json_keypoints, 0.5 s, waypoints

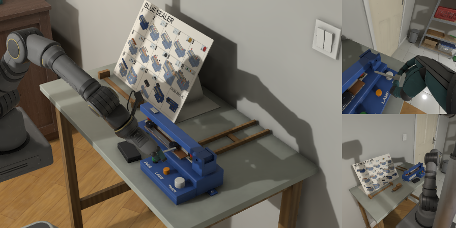R 333 -501 128, 53 18 -83, 5 -98 -18, 6, tips 15 25 90, 15 50 92, 5 38 52. Base. Camera -274 -1526 1018, 45 71 -54, 85 -53 0
{"arm": {"points": [269.4, -523.3, 226.9, 332.5, -488.5, 130.0, 333.9, -514.1, 125.2], "thumb": [14.5, 25.3, 90.5], "index": [15.5, 50.1, 91.7], "middle": [5.3, 37.9, 52.3]}, "base": [0.0, 0.0, 0.000]}

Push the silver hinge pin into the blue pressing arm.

{"arm": {"points": [250.9, -565.7, 174.7, 334.8, -532.7, 94.9, 335.2, -552.0, 89.8], "thumb": [16.2, 39.6, 83.1], "index": [18.0, 37.6, 84.2], "middle": [5.3, 37.9, 52.2]}, "base": [-0.1, -0.1, 0.000]}
